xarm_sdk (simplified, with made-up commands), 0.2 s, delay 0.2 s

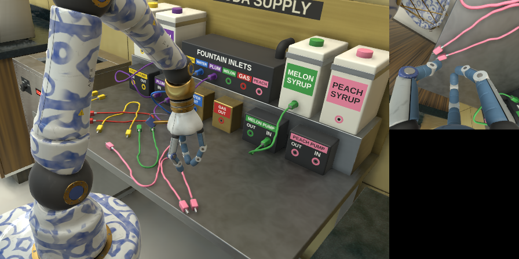R 406 -11 114, 2 -18 -98, 100 4 1, 21, tips 0 -35 146, 8 5 147, -8 5 147. Base. Camera -177 -522 648, 66 57 -49, 67 -74 4
arm.set_servo_cartesian([406.2, -10.8, 114.4, 179.3, 10.2, 92.2])
arm.set_gripper_position(123)
arm.move_thumb(0.0, -35.3, 146.4)
arm.move_index(8.2, 5.3, 147.0)
arm.move_middle(-8.5, 5.0, 146.7)
base.move(0.0, 0.0, 0.0)

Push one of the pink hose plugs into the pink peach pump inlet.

arm.set_servo_cartesian([402.4, -30.8, 92.7, 180.7, 25.7, 62.9])
arm.set_gripper_position(127)
arm.move_thumb(0.0, -35.5, 145.8)
arm.move_index(8.7, 5.7, 147.0)
arm.move_middle(-9.2, 5.8, 147.5)
